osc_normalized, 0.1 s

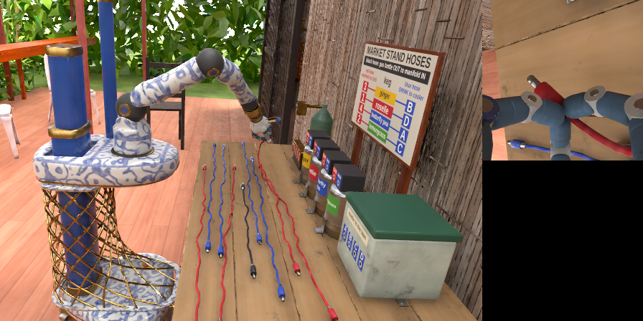R 611 291 94, 43 46 -78, -54 -56 -63, 3, tips 0 -7 128, 10 3 133, -10 3 133. Base. Camera 383 -1339 606, 7 93 -36, 100 -4 7

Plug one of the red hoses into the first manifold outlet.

[0.023, -0.030, 0.012, -0.003, -0.002, -0.173, 1.00, 0.000, 0.000, 0.000, 0.000, 0.000, 0.000, 0.000, 0.000, 0.000, 0.000, 0.000, 0.000]
